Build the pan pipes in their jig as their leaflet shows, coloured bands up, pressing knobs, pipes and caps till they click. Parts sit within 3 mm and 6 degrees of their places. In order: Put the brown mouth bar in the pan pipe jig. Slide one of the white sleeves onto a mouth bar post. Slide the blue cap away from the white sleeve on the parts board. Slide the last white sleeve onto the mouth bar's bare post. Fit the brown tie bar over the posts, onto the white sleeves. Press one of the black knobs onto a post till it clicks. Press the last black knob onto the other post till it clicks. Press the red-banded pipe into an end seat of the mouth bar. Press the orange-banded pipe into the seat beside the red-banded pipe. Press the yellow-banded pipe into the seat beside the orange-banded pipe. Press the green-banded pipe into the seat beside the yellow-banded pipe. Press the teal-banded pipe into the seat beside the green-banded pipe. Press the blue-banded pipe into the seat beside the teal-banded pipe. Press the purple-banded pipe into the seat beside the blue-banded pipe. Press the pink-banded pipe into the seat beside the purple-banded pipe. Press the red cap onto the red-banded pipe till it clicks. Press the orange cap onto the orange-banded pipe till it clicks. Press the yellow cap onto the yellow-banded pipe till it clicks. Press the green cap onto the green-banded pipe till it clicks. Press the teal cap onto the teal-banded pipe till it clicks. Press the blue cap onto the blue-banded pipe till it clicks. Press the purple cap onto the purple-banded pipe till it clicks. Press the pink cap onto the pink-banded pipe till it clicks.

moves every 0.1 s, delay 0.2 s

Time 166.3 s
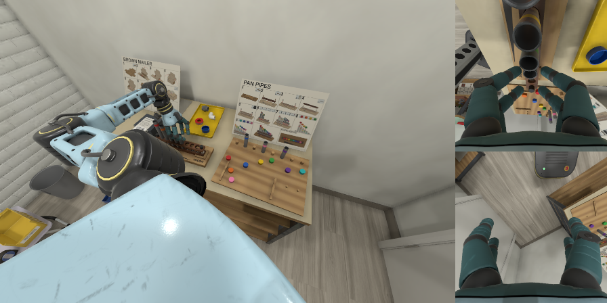C553 R601564226500600500439500579112t519434631i519566631m481566631r481434631e584513151 L446631373527595485537504593028t518522631i519478631m481479631r481521631e407568309 E552553

hold
L499499499
hold
hold
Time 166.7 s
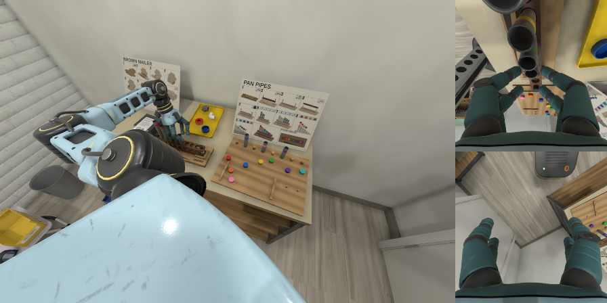C553 R601564226500600500439500579112t519434631i519566631m481566631r481434631e584513151 L445631372526595483545504589028t518522631i519478631m481479631r481521631e407568309 E552553

hold
Lt500489500i500511500m500510500r500490500
Lt500493498i500512497m500511497r500489497
Lt500497500i500504500m500503500r500496500
Li500499500m500504500r500496500
Lt500487496i500517494m500514495r500486495
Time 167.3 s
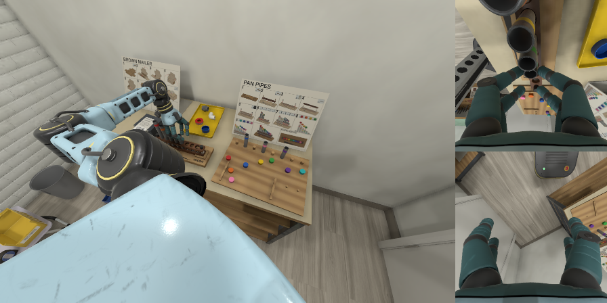C553 R601564226500600500439500579112t519434631i519566631m481566631r481434631e584513151 L445631372526595483545504589017t518517631i519483631m481486630r481514630e407568310 E552553

Lt500475488i500534481m500531482r500469482
Lt500468481i500545467m500539469r500461469
Lt500471482i500543468m500531474r500469474
Lt500472484i500543469m500531476r500469476
